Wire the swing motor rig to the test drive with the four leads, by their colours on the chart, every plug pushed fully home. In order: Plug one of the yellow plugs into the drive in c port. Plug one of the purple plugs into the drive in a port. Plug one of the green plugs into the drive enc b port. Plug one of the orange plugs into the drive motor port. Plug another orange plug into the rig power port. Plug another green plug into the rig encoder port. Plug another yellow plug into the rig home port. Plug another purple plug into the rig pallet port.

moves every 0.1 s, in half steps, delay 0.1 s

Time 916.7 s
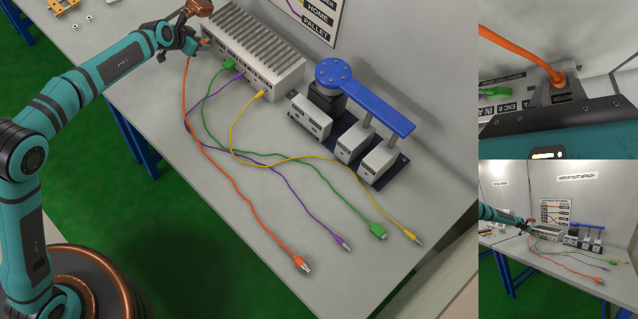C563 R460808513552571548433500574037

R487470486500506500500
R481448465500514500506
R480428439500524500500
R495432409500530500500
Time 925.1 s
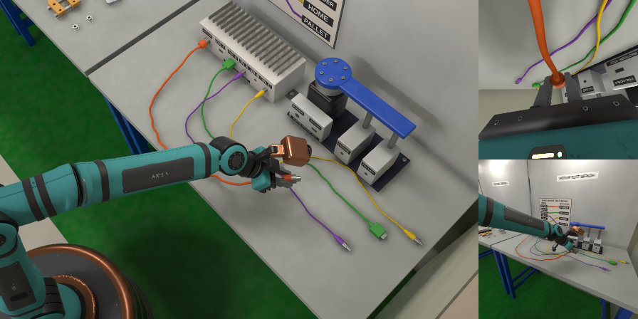C563 R524803387570571506490501600024

R479498634502446500500
R479498632502446500500
R481502632502446500500
R490508624502448502500
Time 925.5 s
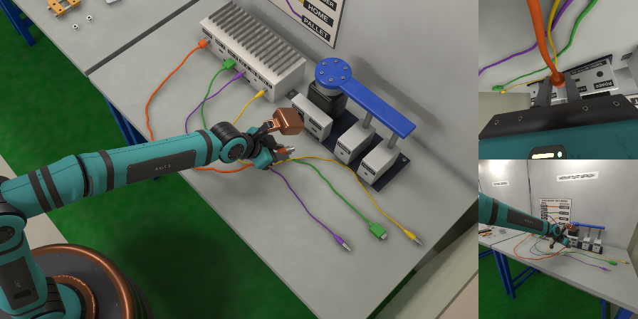C563 R522804409565571527462501592024

R501518610502450502500
R515524587502460502500
R525524564502472500500
R527514544502484500500
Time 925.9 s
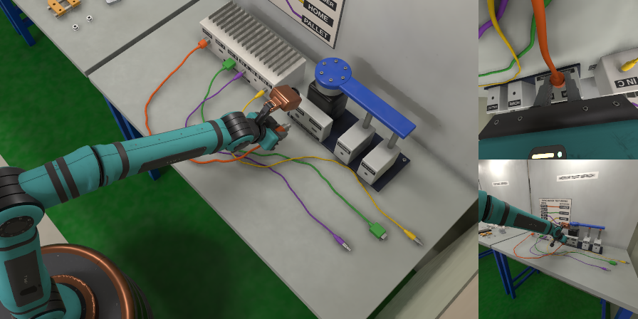C563 R522806427555571544438500578024

R521506526
R513500514500496500500
hold
hold
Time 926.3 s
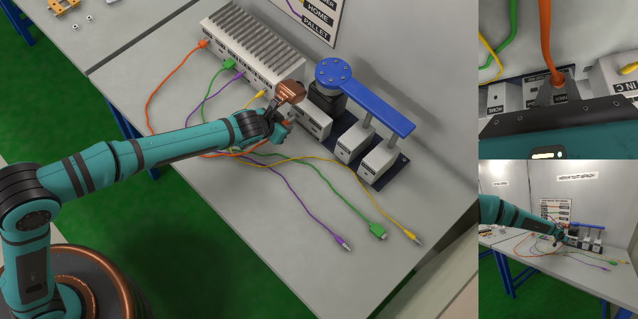C563 R526808433552571548433500574024

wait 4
R498498498
hold
hold
R502498502
R505498503
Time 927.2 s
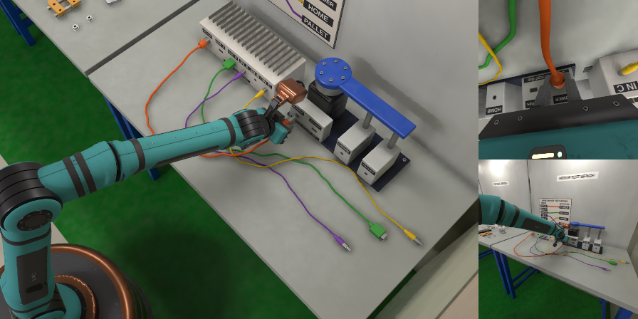C563 R526808433552571548432500574024

R507500507
R508498509
R508498511
R510496510
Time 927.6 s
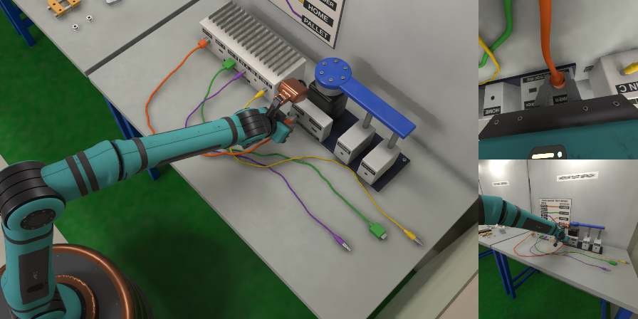C563 R527809434552571548432500574024

R511496512
R513496514
R517498515
R518498517
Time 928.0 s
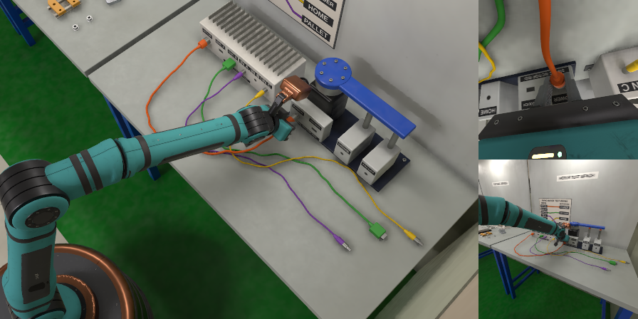C563 R529809436552571548432500574024

R515498515
R515498513
hold
hold
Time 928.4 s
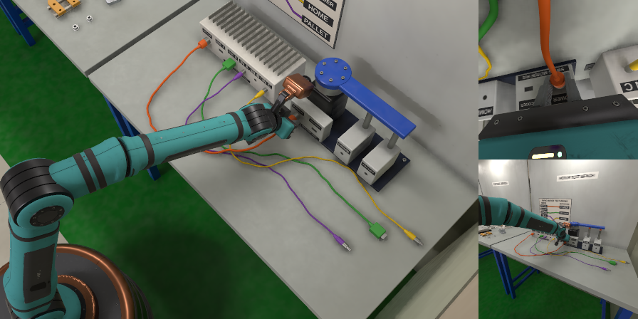C563 R530809437551572547432500573024

hold
R503498504
R498498498
R497498496
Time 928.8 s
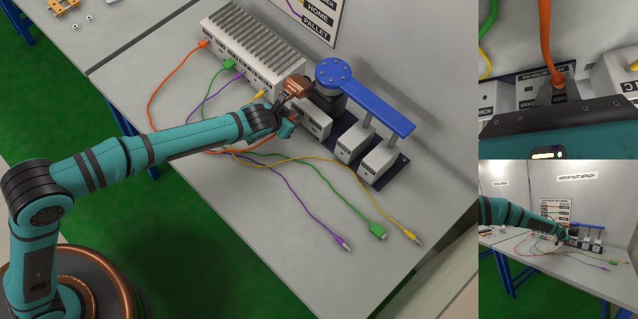C563 R530809437551572548432500573024

hold
hold
hold
R498498498500502500513
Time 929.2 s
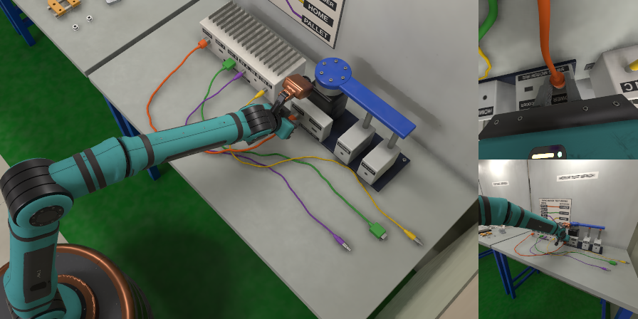C563 R530809437552571548432500573024

hold
hold
hold
R493488495500502500500
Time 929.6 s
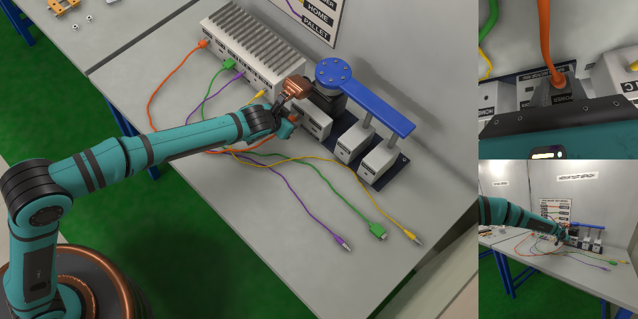C563 R530809437552571547433500574037

R485470487500508500500
R480450471500520500510
R481432453500532498500
R498434435500542498500
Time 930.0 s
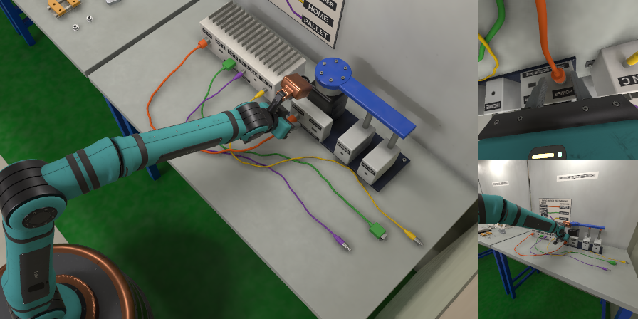C563 R528805435554571544437500578047

R523450420500548498500
R548472409500552500500
R567490403500552500500
R574498400500552500500
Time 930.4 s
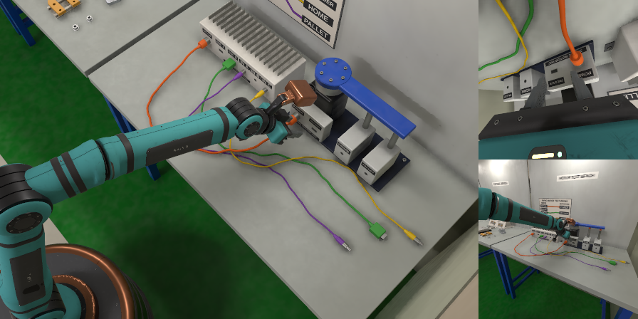C563 R532797422564571529459500591047

R576502400500552500500
R576502398498554498500
R576500398498554498500
R576500398498554498500
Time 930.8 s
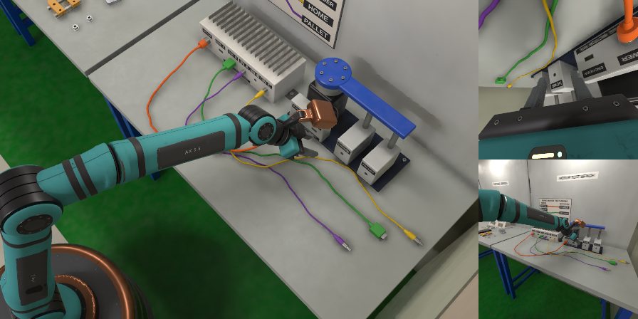C563 R544797406570571510487499599047

R578500397498552500500
R576500400498552500500
R576500400498552500500
R574500400498554498500
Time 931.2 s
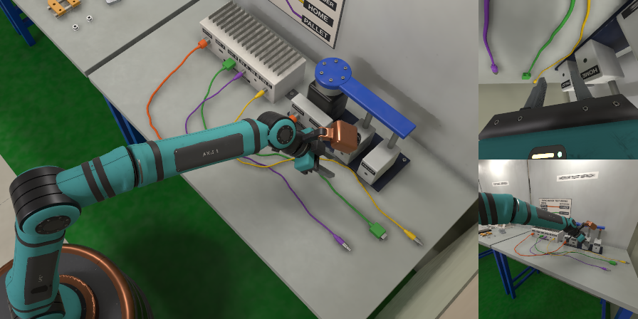C563 R556798389569571489516499599047

R574502400498554498500
R574502398498552498500
R574504400498552500500
R571510407498552500500
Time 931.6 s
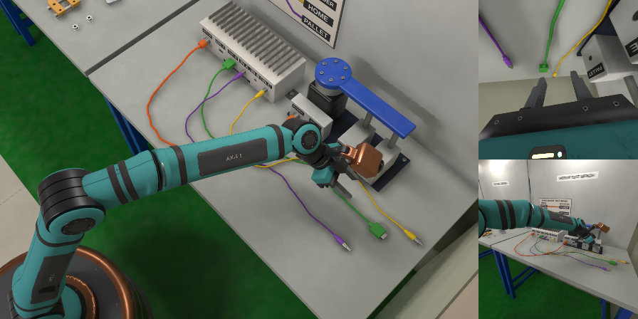C563 R568798373564571469544500590047

R571522415498552500500
R564534432498548500500
R554546453498542500500
R538544474500532500500
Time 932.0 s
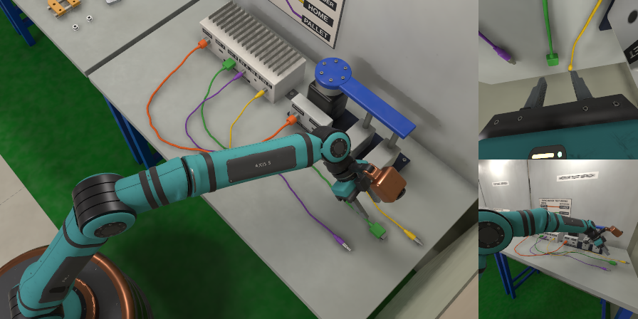C563 R579802360552571453567500574047

R520532490
R507514495500510498500
R500502498
hold
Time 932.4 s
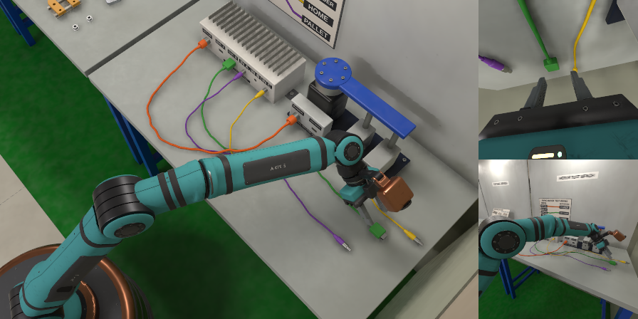C563 R583807357547571447575500566047

R498498500498500500500
hold
R498496500
R498498498
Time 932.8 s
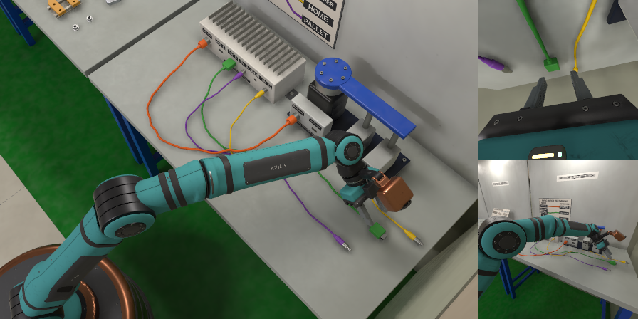C563 R583808357546571447575500566047

R501508484
R502518469
R503530465
R503536471
R503538483
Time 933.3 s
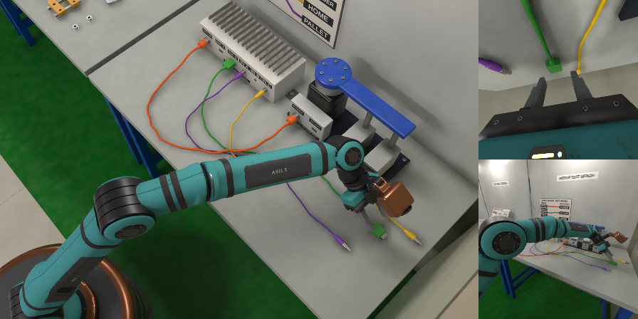C563 R584810354546571447575500566047

R502538491
R503528495
hold
R500504498
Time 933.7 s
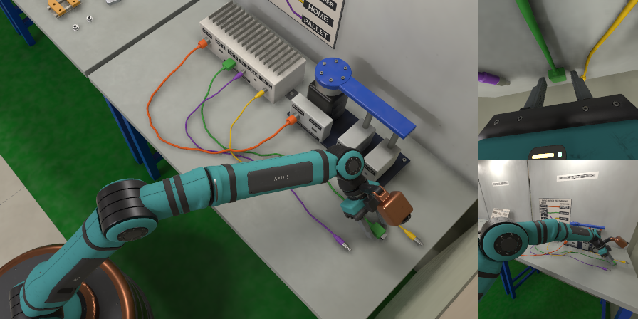C563 R585817352546571447575500566047

hold
R498498500500500500460
R498496500500500500460
R496496501500500500460
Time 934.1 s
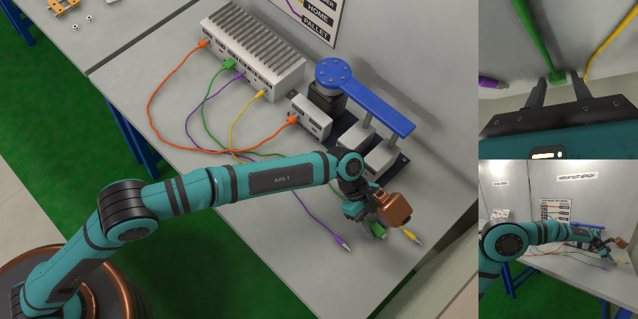C563 R585818351546571447575500566044

R496496501500500500490
R496494501500498500490
R491482508500492500490
R485466517500482500500
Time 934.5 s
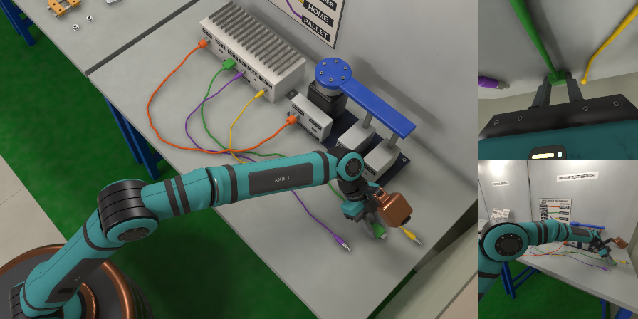C563 R585818351546571447575501566028

R473446530500470500500
R463432542502460500500
R457434551502454500500
R450440557502450500500
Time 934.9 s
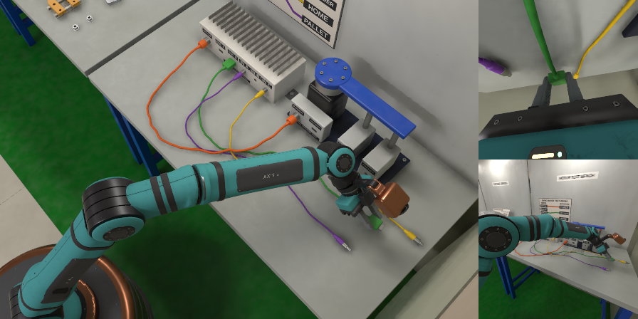C563 R581810356554571455563501578028

R445456562500450500500
R440468567502450500500
R435482574502450500500
R432490578502450500500
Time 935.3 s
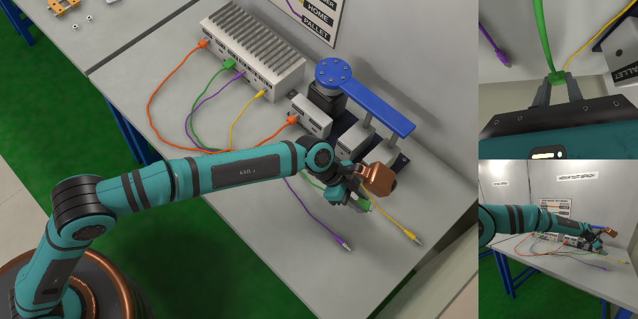C563 R573804366565571472539501592028

R430496579500450500500
R428496579502450500500
R428496579502450500500
R428496581502450500500
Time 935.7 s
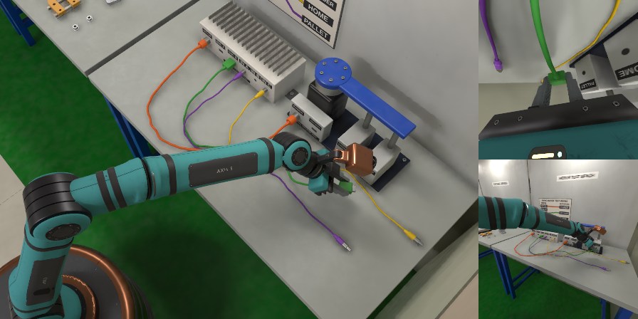C563 R562803379570571491512501599028

R428496581500450500500
R428498581500450502500
R428498579502450502500
R428498579502450502500
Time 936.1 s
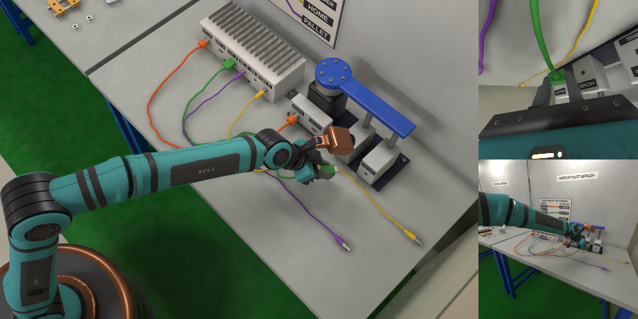C563 R551803392570571510485501599028

R428496579502450500500
R430498581500450500500
R434500580500450500500
R442506577500450502500
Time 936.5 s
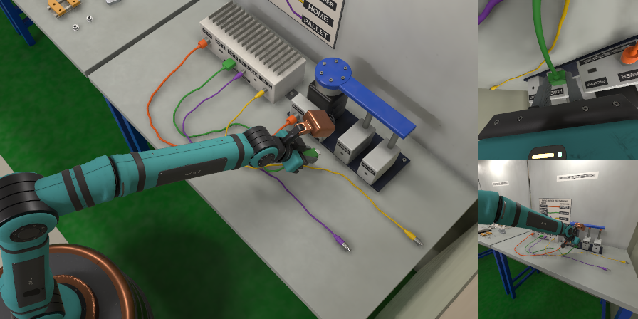C563 R540803405565571529458501591028

R465516570502454502500
R489524561502458502500
R512524551502470502500
R524516538502480502500
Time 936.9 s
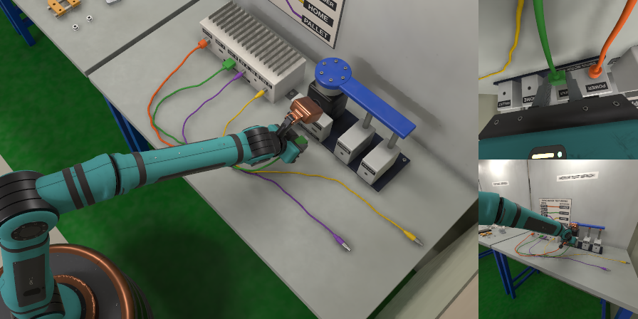C563 R535806416555571544437501578028

R519506527
R513500516
R505496507
hold
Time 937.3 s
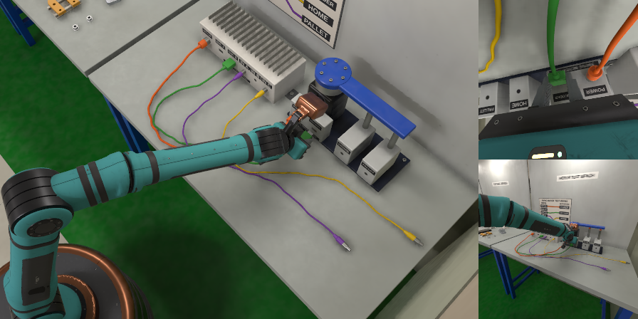C563 R539807421552571548432500574028

hold
hold
R501498504
R505500507
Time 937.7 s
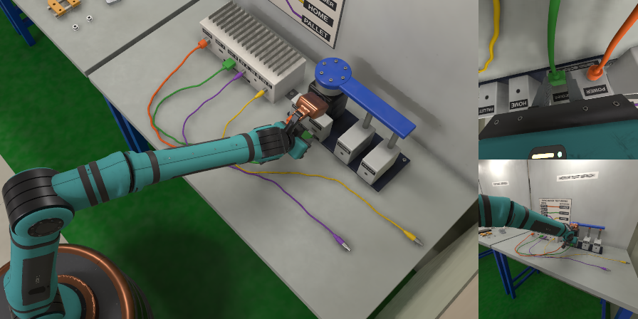C563 R539807421552571548432500574028

R508500511
R508498511
R508496511
R508494511
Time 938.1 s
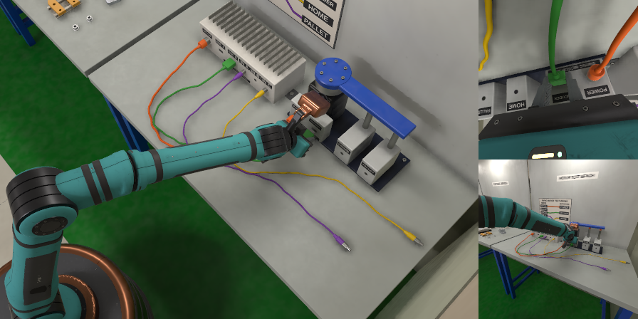C563 R540808422552571548432499574028

R511496512
R512496512
R513498514
R515498515
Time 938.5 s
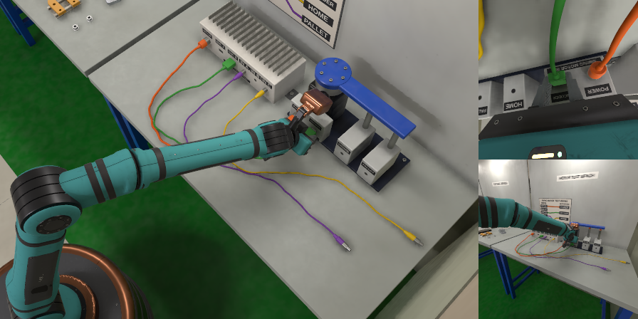C563 R542808424551571548432499574028

R515498513
R512498512
hold
hold
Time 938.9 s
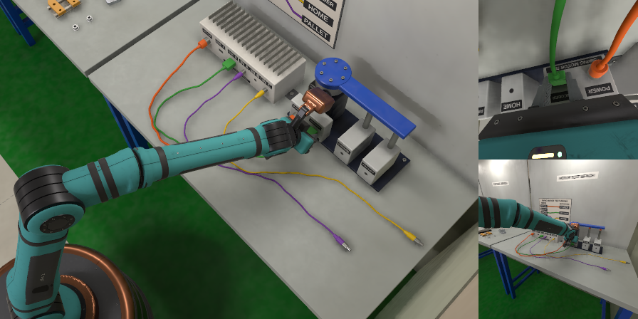C563 R543808425551572548432499574028

R503498504
R498498498
R497498496
hold
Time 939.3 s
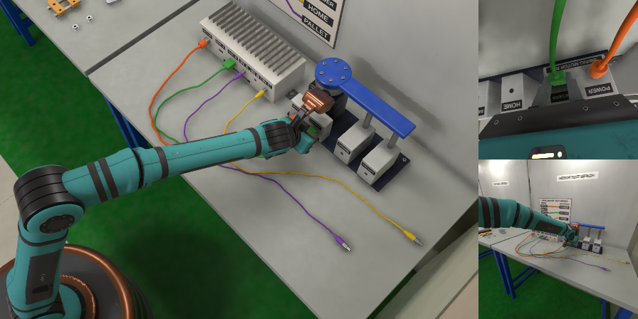C563 R543808425552571548432499574028

hold
R498498498500500500513
hold
hold
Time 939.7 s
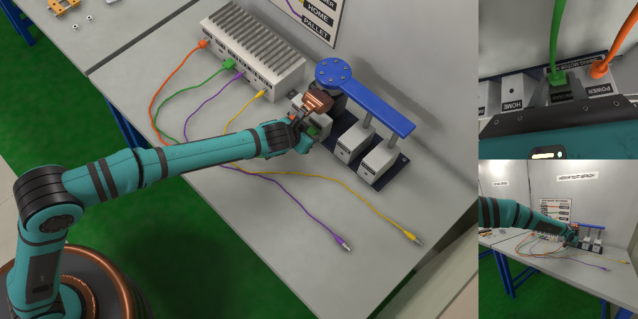C563 R543808425552571548432500574041

hold
R496494499500502500500
R490480492500506500500
R482462483500514498493
R481440465500526498500
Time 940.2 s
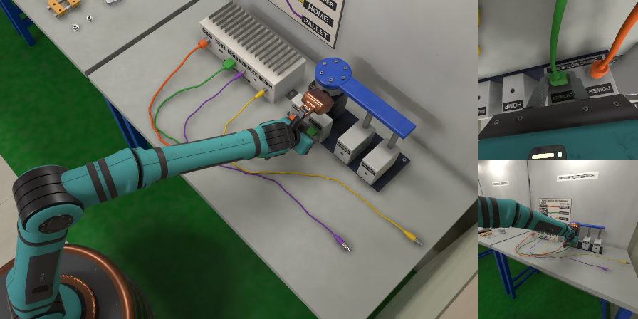C563 R543808424552571548433499574041

R488428447500536498500
R516440428500544500500
R550462413498548500500
R579486403498550500500
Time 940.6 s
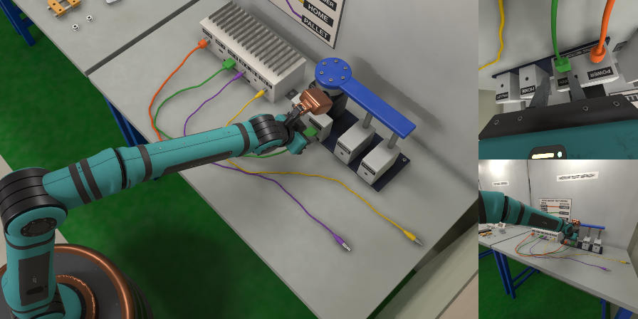C563 R541798417560570538446500584034

R595498400498550500500
R600502397500550500500
R602500395500550498500
R602502395500552498500
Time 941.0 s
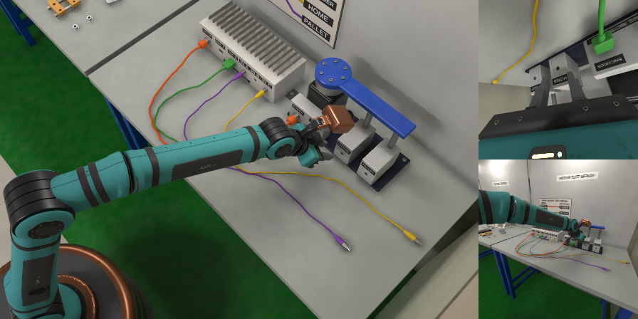C563 R554797401567571521471499596034

R602500395498552498500
R602502397498552498500
R602502397498550498500
R602502395498550498500
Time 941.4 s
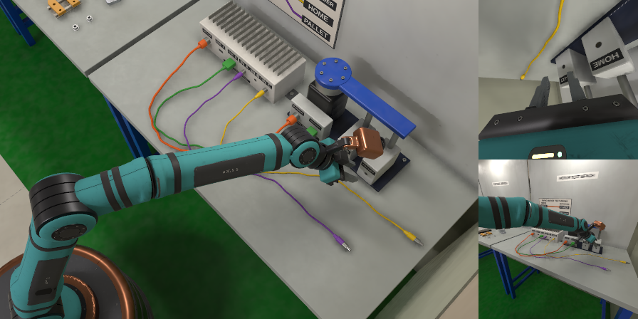C563 R570797384570571501499499600034

R600502395498550498500
R600504397498552498500
R599506399498552498500
R597518410498552500500
